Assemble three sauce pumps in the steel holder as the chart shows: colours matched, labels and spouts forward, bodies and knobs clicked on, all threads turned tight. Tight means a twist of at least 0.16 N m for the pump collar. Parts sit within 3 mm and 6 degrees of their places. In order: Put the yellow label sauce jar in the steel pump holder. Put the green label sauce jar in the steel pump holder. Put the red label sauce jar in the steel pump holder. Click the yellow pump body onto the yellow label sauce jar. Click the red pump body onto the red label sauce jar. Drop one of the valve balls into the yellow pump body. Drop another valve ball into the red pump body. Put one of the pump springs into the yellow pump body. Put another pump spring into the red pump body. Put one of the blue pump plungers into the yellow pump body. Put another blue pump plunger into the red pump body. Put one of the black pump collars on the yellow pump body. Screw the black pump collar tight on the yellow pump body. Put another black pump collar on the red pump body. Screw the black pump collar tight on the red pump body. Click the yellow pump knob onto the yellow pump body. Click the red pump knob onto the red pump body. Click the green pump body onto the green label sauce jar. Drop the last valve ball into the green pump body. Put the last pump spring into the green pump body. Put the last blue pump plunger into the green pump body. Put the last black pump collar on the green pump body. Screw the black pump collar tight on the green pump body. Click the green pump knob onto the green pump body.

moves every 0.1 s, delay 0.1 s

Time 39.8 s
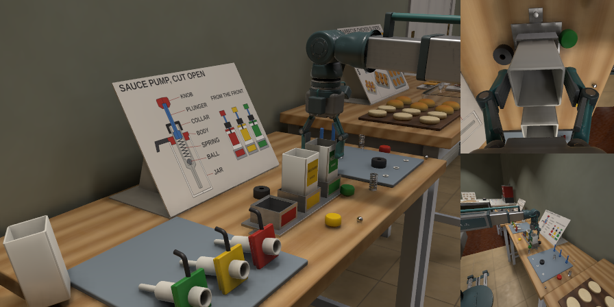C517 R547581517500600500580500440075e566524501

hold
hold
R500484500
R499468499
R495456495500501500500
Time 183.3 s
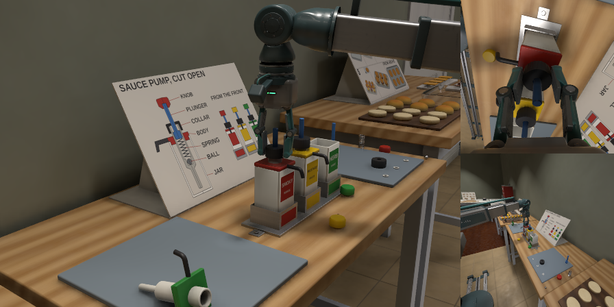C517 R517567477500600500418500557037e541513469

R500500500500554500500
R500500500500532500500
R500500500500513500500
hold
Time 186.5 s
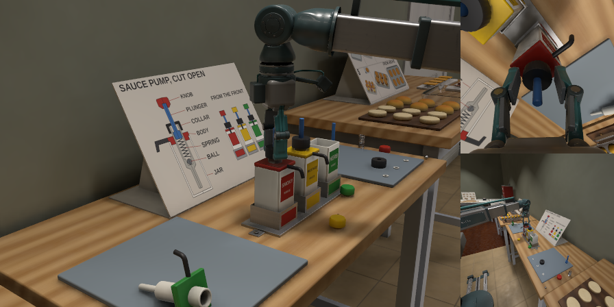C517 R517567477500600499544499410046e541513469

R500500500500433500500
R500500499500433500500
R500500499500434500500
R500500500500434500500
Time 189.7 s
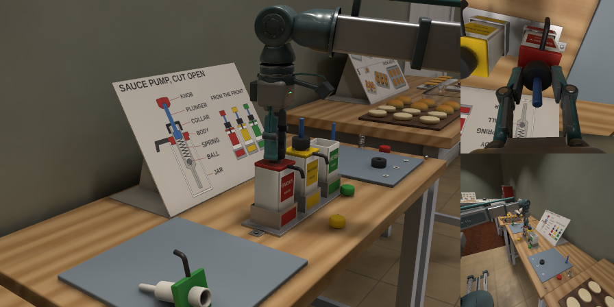C517 R517567477500600500450500413037e541513469

R500500500500567500500
R500500500500567500500
R500500500500567500500
R500500500500566500500
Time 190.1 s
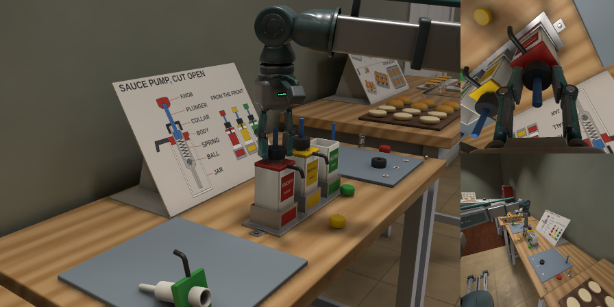C517 R517568477500600500403500478037e541513469

R500500500500566500500
R500500500500567500500
R500500500500567500500
R500500500500567499500
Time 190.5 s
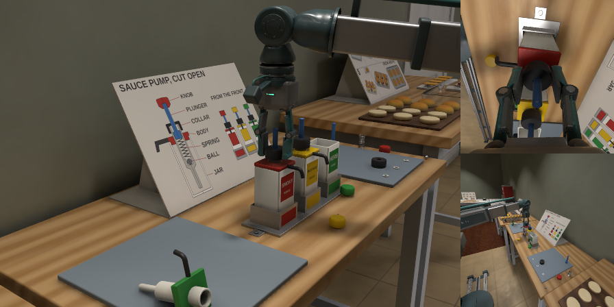C517 R517568477500600500417500556037e541513469

R500500500500554499500
R500500499500532500500
R500500499500513500500
hold
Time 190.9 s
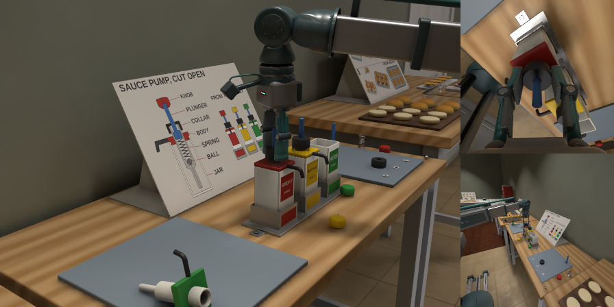C517 R517568477500600500463500593037e541513469

R500500500
hold
R500500500500500500510
R500500500500500500509
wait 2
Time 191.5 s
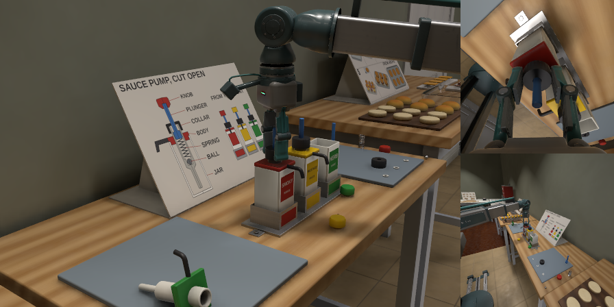C517 R517568477500600500463500593039e541513469

hold
hold
R500500500500488500500
R500500500500466500500
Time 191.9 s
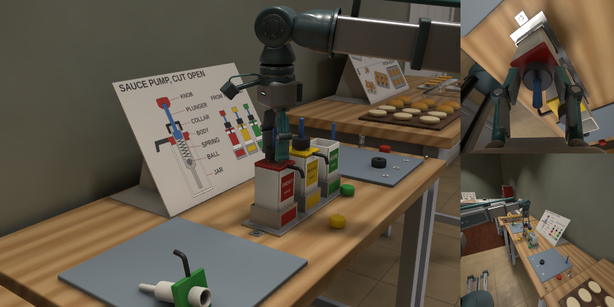C517 R517568477500600500463500593046e541513469

R500500500500446500500
R500500500499436500500
R500500500499434500500
R500500500500434500500
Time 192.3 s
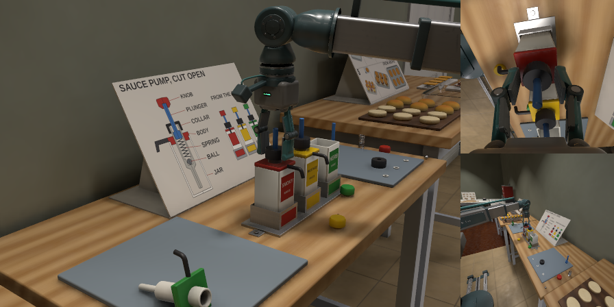C517 R517568477500600500415500552046e541513469

R500500500500434500500
R500500500500433500500
R500500500500433500500
R500500500500434500500
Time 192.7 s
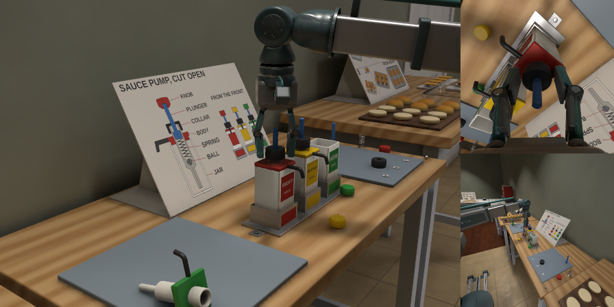C517 R517568477500600500401500483046e541513469

R500500500500434500500
R500500500499434500500
R500500500499433500500
R500500500500433500500
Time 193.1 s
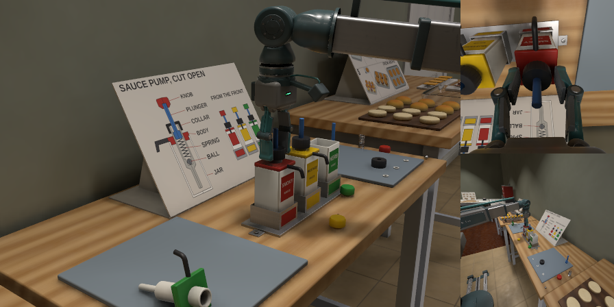C517 R517568477501600500454500411046e541513469

R500500500500433500500
R500500500500434500500
R500500500499434500500
R500500500499434500500
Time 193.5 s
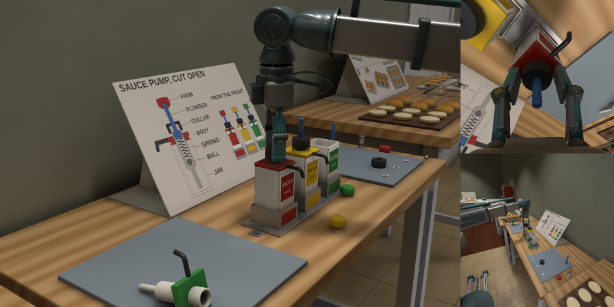C517 R517568477501600500535500406046e540513469

R500500500500433501500
R500500500500433501500
R500500500500433501500
R500500500500434500500
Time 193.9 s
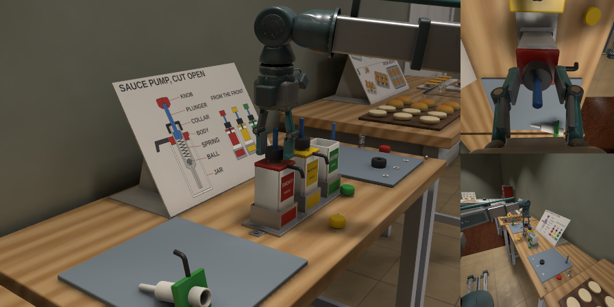C517 R517568477500600500592500462046e541513469

R500500500500434500500
R500500500500434500500
R500500500500446500500
R500500500500467500500
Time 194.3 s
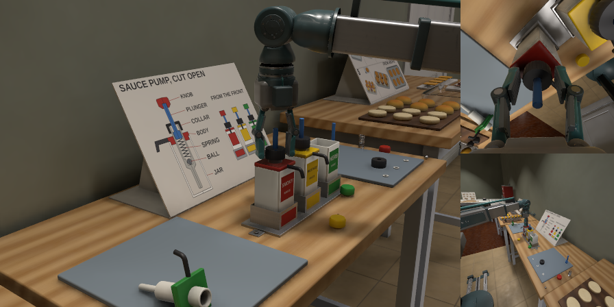C517 R517568477500600500591500541046e541513469

hold
hold
R500500500500500500481
hold
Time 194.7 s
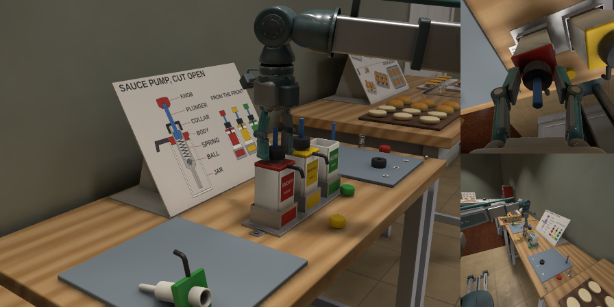C517 R517568477501600500581500558046e541513469

hold
hold
hold
hold
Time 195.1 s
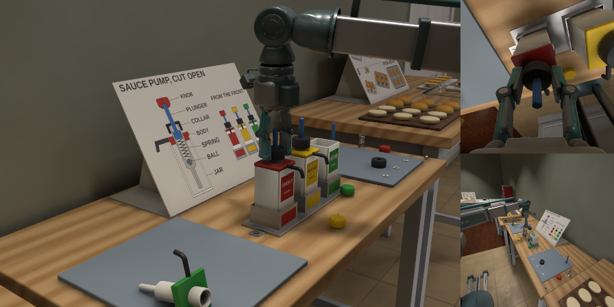C517 R517568477501600500582500558036e541513469

R500500500500513500500
R500500500500534500500
R500500500500554500500
R500500500500563500500
